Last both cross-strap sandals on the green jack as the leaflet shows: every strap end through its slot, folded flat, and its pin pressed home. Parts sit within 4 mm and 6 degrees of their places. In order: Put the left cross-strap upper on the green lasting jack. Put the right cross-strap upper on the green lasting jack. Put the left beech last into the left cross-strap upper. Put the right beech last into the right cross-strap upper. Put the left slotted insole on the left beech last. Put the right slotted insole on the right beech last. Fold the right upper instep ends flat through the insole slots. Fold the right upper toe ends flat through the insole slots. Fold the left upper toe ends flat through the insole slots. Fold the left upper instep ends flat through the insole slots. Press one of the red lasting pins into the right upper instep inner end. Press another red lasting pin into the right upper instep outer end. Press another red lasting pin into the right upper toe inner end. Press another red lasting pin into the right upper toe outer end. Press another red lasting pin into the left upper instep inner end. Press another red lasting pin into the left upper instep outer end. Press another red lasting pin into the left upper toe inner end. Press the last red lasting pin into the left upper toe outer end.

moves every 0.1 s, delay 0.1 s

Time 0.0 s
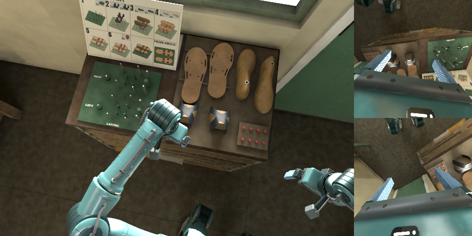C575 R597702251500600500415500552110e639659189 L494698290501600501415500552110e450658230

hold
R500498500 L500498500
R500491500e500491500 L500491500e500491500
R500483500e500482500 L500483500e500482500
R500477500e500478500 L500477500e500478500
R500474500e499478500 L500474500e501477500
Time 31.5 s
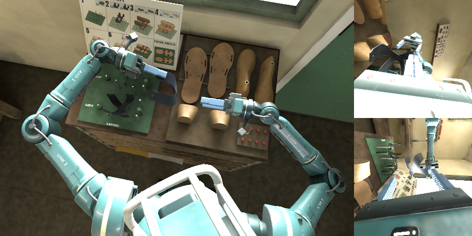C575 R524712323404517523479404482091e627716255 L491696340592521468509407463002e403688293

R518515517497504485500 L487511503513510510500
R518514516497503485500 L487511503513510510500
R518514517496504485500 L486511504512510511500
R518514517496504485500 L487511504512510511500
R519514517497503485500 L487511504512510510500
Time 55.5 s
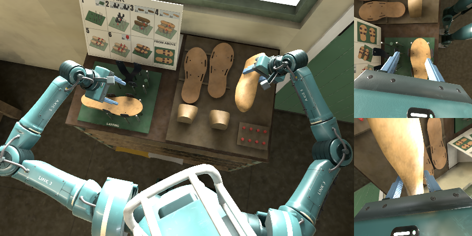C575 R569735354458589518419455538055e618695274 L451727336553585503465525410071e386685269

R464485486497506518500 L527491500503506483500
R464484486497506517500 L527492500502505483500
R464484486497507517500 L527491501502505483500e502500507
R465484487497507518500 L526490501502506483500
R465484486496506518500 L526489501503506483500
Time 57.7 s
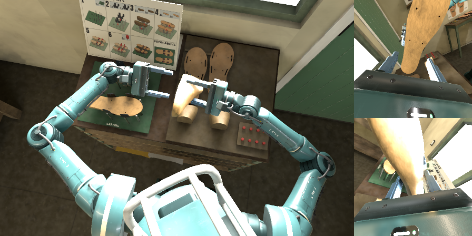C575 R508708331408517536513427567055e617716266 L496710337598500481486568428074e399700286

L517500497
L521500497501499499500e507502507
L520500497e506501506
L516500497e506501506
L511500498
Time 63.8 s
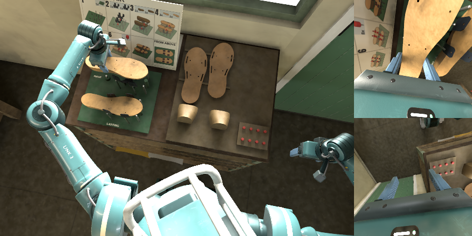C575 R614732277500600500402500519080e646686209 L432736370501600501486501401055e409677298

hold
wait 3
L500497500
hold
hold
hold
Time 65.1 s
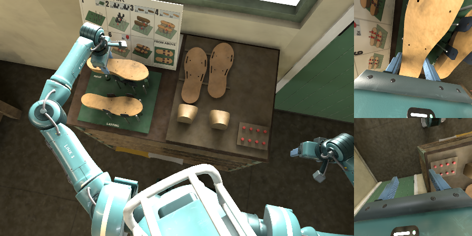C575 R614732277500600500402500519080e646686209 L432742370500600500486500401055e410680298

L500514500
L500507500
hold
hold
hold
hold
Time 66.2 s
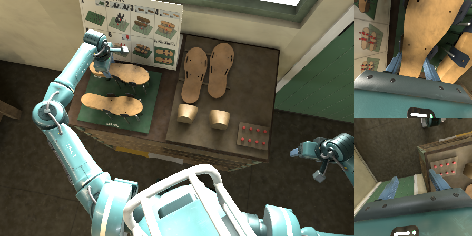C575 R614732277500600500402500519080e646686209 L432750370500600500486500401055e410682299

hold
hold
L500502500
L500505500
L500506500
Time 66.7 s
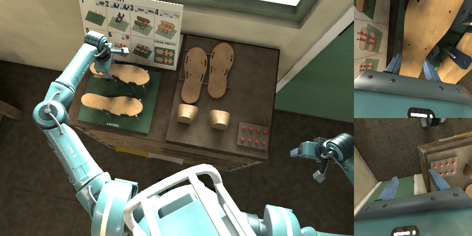C575 R614732277500600500402500519080e646686209 L432752370500600500486500401055e410683299

L500504499500500500513
L500502499
hold
R500500500 L500501500
L500499500500500500505
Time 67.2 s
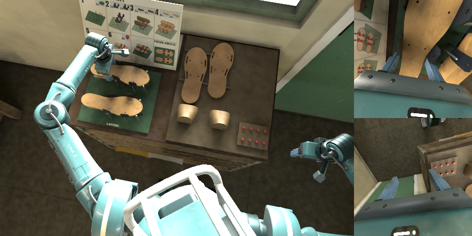C575 R614732277500600500402500519080e646686209 L432753370500600501486501401068e410684299

L500490500
L499480500500500500507e499488499
L498470500
L498464501500500500504
L498467500
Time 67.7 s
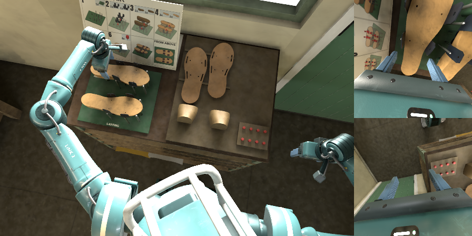C575 R614732277500600500402500519080e646686209 L431741370500600501486501401084e409678298

L499475500
L499487500
hold
hold
hold
hold
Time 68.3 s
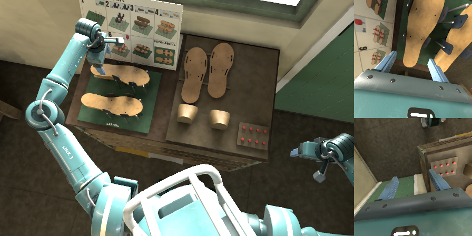C575 R614732277500600500402500519080e646686209 L431734370500600501486501401084e409676298

hold
L500502501
hold
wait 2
B500499497
B500496486
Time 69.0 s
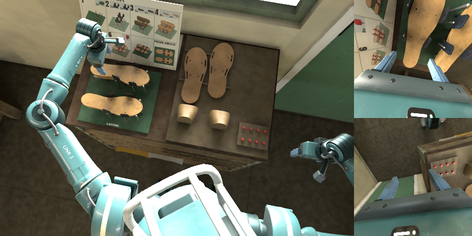C575 R614732277500600500402500520080e646686208 L431734370500600501486501401084e410676298

B501491469
B501487453
B501484442
B501483437
B502483439
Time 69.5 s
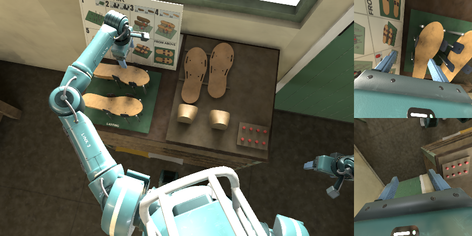C575 R629732259500600500406500535080e650686183 L463734380500600500471501404084e433676314

B501486447
B501489460
B501494476
hold
hold
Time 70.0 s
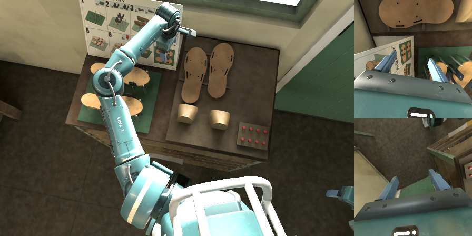C575 R641732239500600500413500549080e650686165 L495734384500600501457500410084e452676322

hold
hold
hold
hold
hold
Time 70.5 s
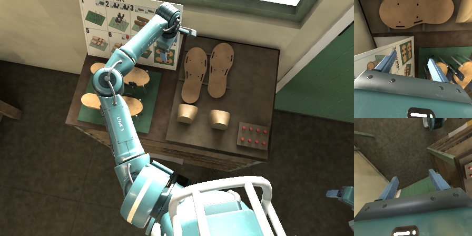C575 R640732240500600500412500548080e650686165 L494734384500600501457501410084e451676322

L504501496500492500500
L509501492500484500503
L511502491500481500500
L511502491500481500500
L511502490500481500500
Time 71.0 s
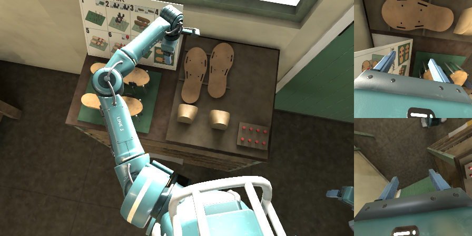C575 R640732240500600500412500548080e650686165 L498735381500600500478500402087e451676322

L511502490501480500500
L511502491501480500500
L511502491500481500503
L511502491500481500500
L511502490500481500500
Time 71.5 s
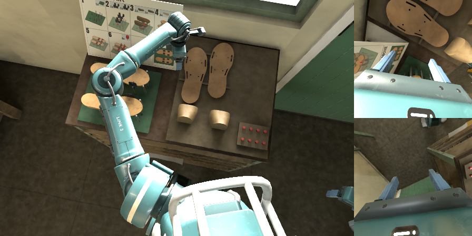C575 R640732240500600500412500548080e650686165 L504736376500600501515501401090e451676322

L511503490500480500500
L511503491500480500500
L510505491500481500500e503498501
L510506491500481500500e502497500
L510508492500480499500
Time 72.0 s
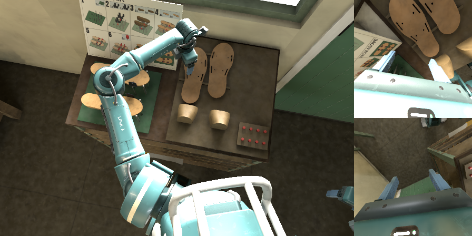C575 R640732240500600500412500548080e650686165 L510738371500600501550501414090e453675322

L510511491500480500503
L510514492500481500500
L510516492501481500500
L508519492501480500500
L507522493500480500500
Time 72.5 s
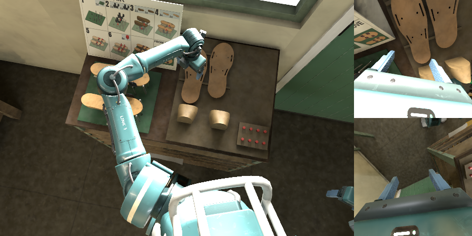C575 R640732240500600500412500548080e650686165 L515745366501600501578500438093e455677323

L507526494500481499500
L507529494500481500500
L506529494500482500500
L505525495500485500500
L503516497500491500500
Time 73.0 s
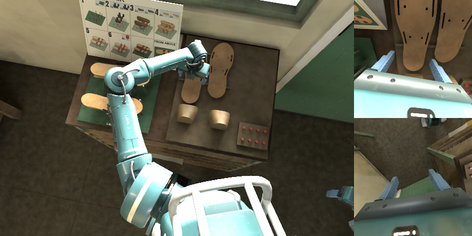C575 R640732240500600500412500548080e650686165 L519760363501600501595500469093e458683324

hold
hold
hold
hold
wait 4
L500508501
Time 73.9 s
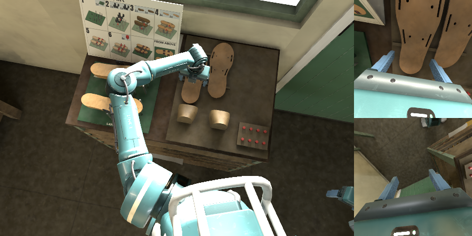C575 R640732240500600500412500548080e650686165 L519762363501600501597500474093e458684324

L501516500501500499500
L502520500e504507501
L501520500500500500500e506506501
L500515500e505505501
L500511500
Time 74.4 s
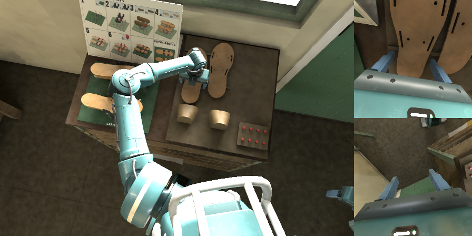C575 R640732240500600500412500548080e650686165 L520772363501600501597499474093e461687325

L500506500
hold
L500503500499500499460
L500503500499501499460
L500503499500501499460
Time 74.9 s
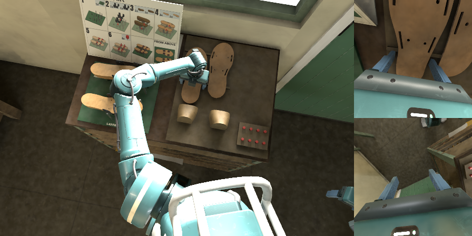C575 R640732240500600500412500548080e650686165 L519772363500600502597500474081e461688325

L502503498500500499460
L501503499499500499490
L500503499499500499490
L500503500499500499490
hold
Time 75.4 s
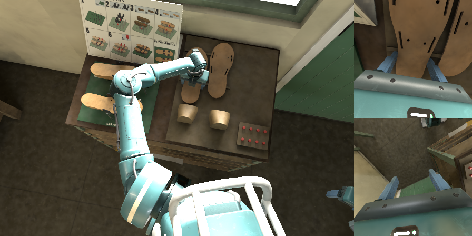C575 R640732240500600500412500548080e650686165 L520772363501600502597500474078e461688325

hold
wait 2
L500493499
L500480498500502499500
L499466494500507500500
L498458488500512500500
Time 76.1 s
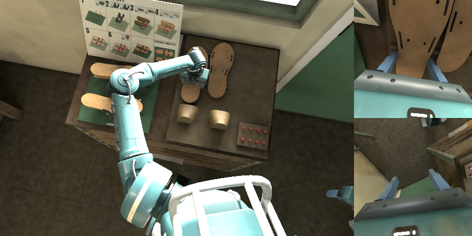C575 R640732240500600500412500548080e650686165 L519764362501600501595499469078e458684324

L497454486500515500500
L494451484500517500500
L488455484500518501500
L482462485500518501500e477484489
L473471486499519500500
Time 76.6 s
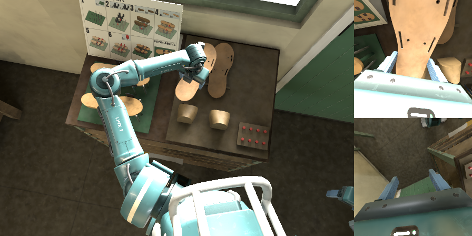C575 R640732240500600500412500548080e650686165 L514741353501600502581500441078e447675320

L464480487499519500500
L455489488500518500500
L450495490500518501500
L448498490499518501500
L448499491499518500500
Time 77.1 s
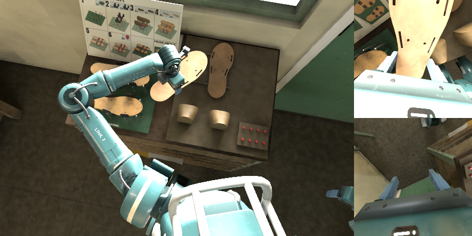C575 R640732240500600500412500548080e650686165 L490735347501600501555501417078e425677306

L448499491500518500500
L447499491500518500500
L448499491500518501500
L448499491500518501500
L447499491500518500500
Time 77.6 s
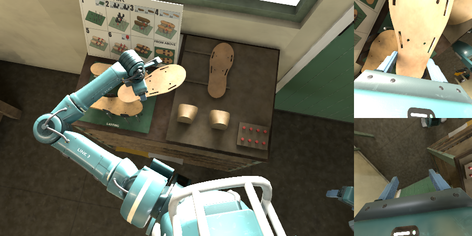C575 R640732240500600500412500548080e650686165 L461734342501600502524501403078e409686286

L447500491500518500500e485519464
L447500491500519501500
L449499491500519500500
L449500491499518500500
L452502492500517501500e496511477
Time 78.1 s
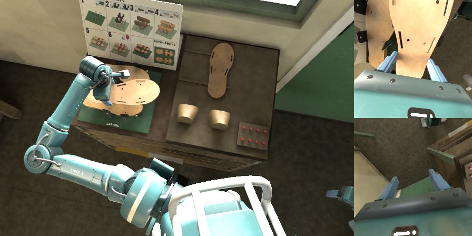C575 R640732240500600500412500548080e650686165 L432734337502600501490502401078e403694268

L467508495500514501500e498508485
L484513498500510500500
L494510499
L500503500500502500500
L501500500
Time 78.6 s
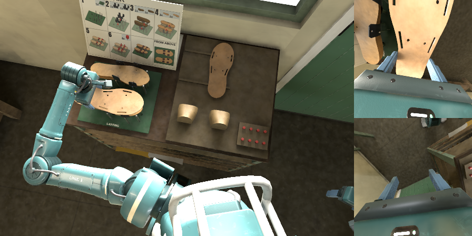C575 R640732240500600500412500548080e650686165 L422739335501600501474502403078e402696263

hold
hold
L501503500
L502506499
L502507499500499500500
L501507499
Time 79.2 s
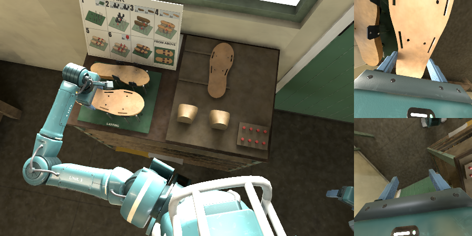C575 R640732240500600500412500548080e650686165 L423741335501600501474501403078e402696262

L500506500
L500504500
L500502500
hold
hold
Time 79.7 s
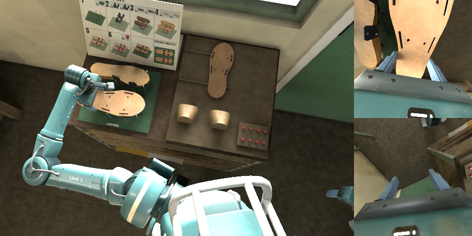C575 R640732240500600500412500548080e650686165 L423743335501600501475502403078e402696262

L500505499
L500510499
L500513499
L500513500
L500512500e500504498
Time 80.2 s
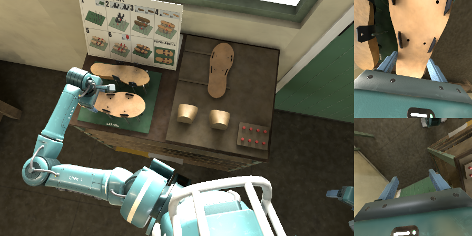C575 R640732240500600500412500548080e650686165 L423748334501600501475501403078e402695261

L500509500
L500505500
hold
hold
L500500500500500500510
hold
